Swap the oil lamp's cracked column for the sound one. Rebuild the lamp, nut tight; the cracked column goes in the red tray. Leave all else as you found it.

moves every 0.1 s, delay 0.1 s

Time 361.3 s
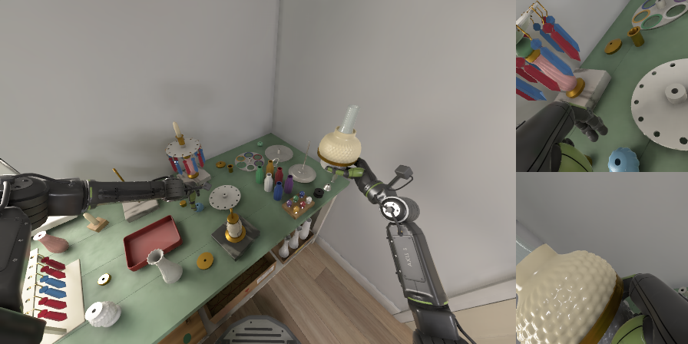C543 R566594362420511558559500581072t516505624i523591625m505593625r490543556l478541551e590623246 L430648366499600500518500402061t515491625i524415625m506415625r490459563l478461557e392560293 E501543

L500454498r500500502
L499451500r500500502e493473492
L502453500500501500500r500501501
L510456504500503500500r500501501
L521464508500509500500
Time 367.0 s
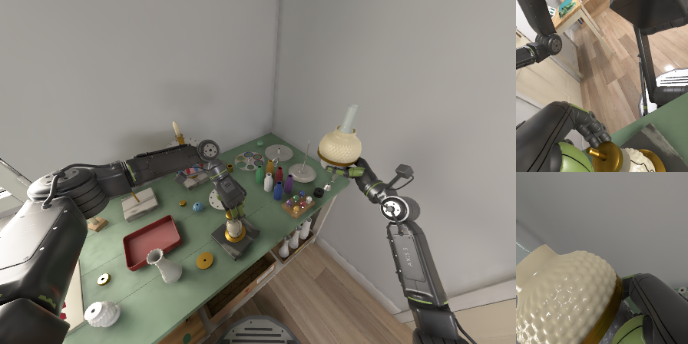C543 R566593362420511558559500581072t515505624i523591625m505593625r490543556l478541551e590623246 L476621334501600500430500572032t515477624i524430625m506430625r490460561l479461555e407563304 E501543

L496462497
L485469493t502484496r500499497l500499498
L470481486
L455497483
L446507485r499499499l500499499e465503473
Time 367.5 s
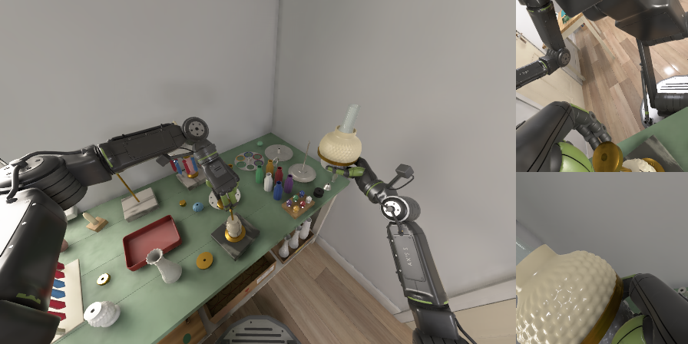C543 R565593362420511558559500581072t515505624i523591625m505593625r490543556l478541551e589623246 L470607331501600500430500572031t515477624i524430625m506430625r490460558l479460553e400556301 E501543

L445513496e473502477
L448514513
L454516526r500499499l500499499
L462518532500500501500
L473523528
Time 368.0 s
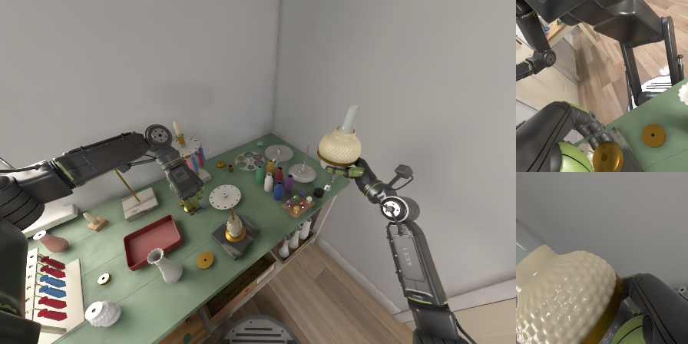C543 R566593363420511558559500581072t515505624i523591625m505593625r490543556l478541551e590623246 L443613334501600500430501571031t515477624i524430625m506430625r490459557l478459552e389559292 E501543

L484529517
L493533507e511514507
L498535501e510512507
L500535499
L501536499
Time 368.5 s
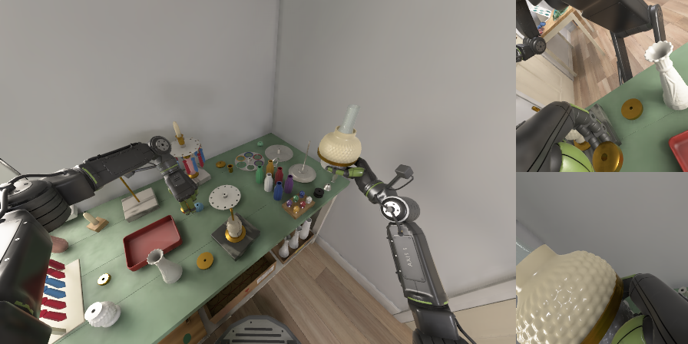C543 R566593362420511558559500581072t515505624i523591625m505593625r490543556l478541551e590623246 L434632342500600500430500572031t515477624i524430625m506430625r490458556l478458551e396567296 E501543

L500536499
L500536498
L500535498
L501535498
L500533499
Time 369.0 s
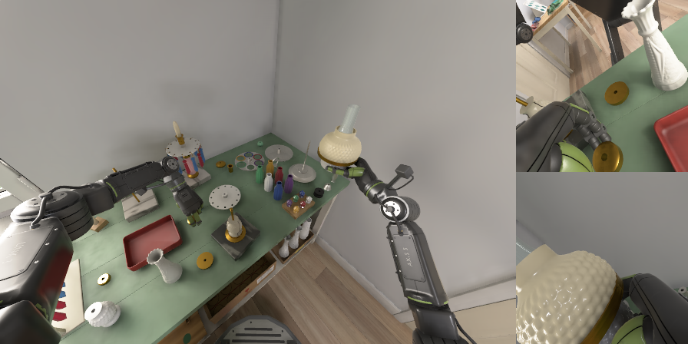C543 R566593362420511558559500581072t515505624i523591625m505593625r490543556l478541551e590623246 L434652342500600500430500572031t515477624i524430625m506430625r490458556l478458551e402577297 E501543

L500528499
L500519499e513509504
L500508498e507502504
hold
hold
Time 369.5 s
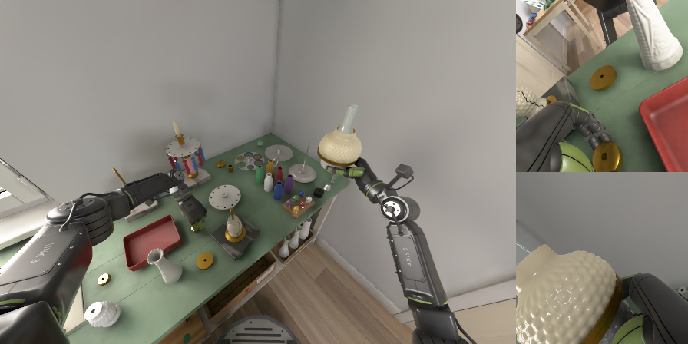C543 R566593363420511558559500581072t515505624i523591625m505593625r490543556l478541551e590623246 L434662342500600500430500572031t516477624i524430625m506430625r490458556l478458551e406581298 E501543

hold
L499501498500499500500t500492498i500504499m500504499
L499501498500498500500t500501500i500501500m500501500
L499501498500497499500t500502500i500498500m500498500
Lt500504500i500495500m500496500
L498501498500498500500t500510500i500488500m500489500r500501502l500501501
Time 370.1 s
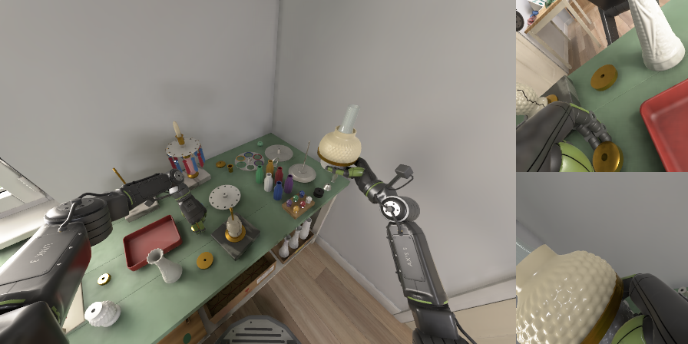C543 R566593363420511558559500581072t515505624i523591625m505593625r490543556l478541551e590623246 L434662342500600500428500570034t516478624i524429625m506429625r490458556l478458551e405581298 E501543

L499498498499497500500t500524500i499476500m500477500l500500503
L498485498t500527500i499474499m500481500r500501506l500501504
L499469499500499500500t500523498i499485499m500489500r500501504
L499457499501499500500t500504500i500499500m500498500l501502505
L500454498t500495501i501505501r500500502l501502503
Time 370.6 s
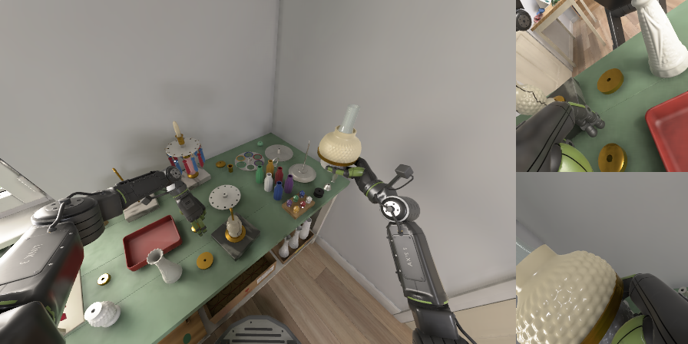C543 R566593362420511558559500581072t515505624i523591625m505593625r490543556l478541551e590623246 L434654342500600500426500567087t516507623i523402624m507407625r490460561l478459555e399576296 E501543

L500453499500499500500m500501500r500500502l501501503e488476499
L503455502499499500500t500495500i500503500r500500502
L512458511497495502500r500500502l500500501
L523464521495490503500r500500502l500500501
L533473530494482504500r500500502
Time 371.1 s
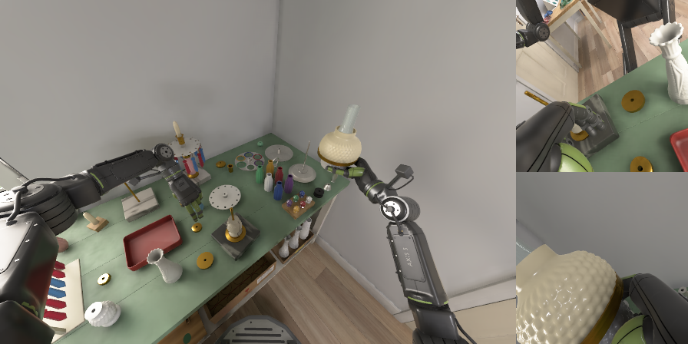C543 R566593363420511558559500581072t515505624i523591625m505593625r490543556l478541551e590623246 L438631346498600498422500563076t516499624i524408625m507408625r490460564l479461559e400566299 E501543

L539480533492474505500
L539484526491470504500
L537484516491469503500e519494510
L532484501491470502500e499492501
L529483488491470502500
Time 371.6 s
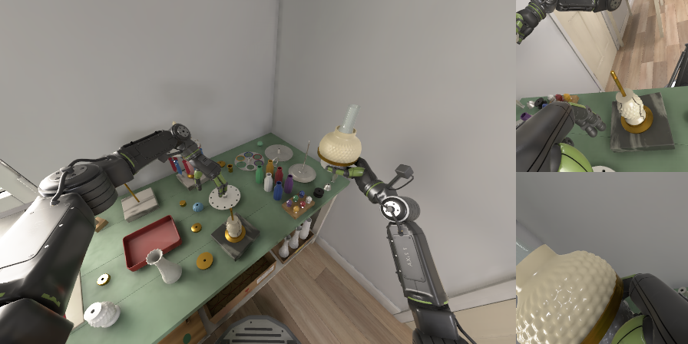C543 R565594362420511558559500581072t515505624i523591625m505593625r490543556l478541551e589623246 L457621358497598480402501518076t515499624i523408625m507408625r490460566l479461560e411563305 E501543

L525484476491469500500
L523484468491470499500
L521485460491470498500
L519486457492472497500e465488474
L514488463493478496500e474489479
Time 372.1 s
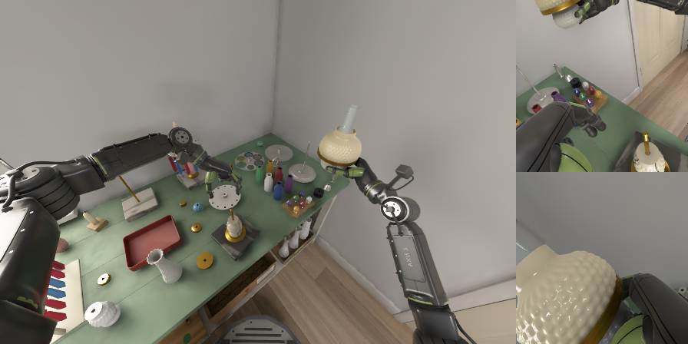C543 R566593362420511558559500581072t515505624i523591625m505593625r490543556l478541551e590623246 L471614345510594467405499469076t515499624i523408625m507408625r490460566l479461560e396560297 E501543

L509491473495485497500e484492486
L505496485497492498500e492496493
Le498498498
hold
L499499499
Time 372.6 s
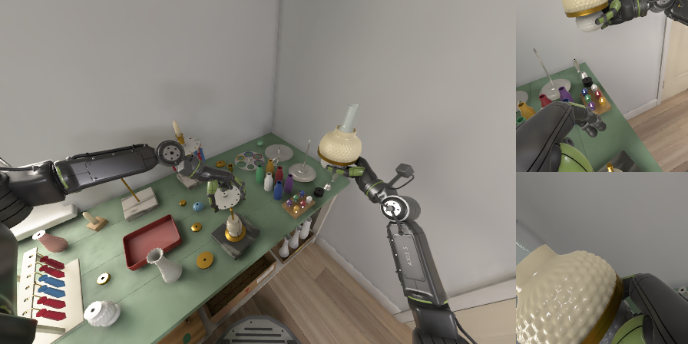C543 R566593363420511558559500581072t515505624i523591625m505593625r490543556l478541551e590622246 L476610334523591464415500447076t515499624i523408625m507408625r490460566l479461560e388555291 E501543

hold
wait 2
L500499498
L500499498
hold
hold
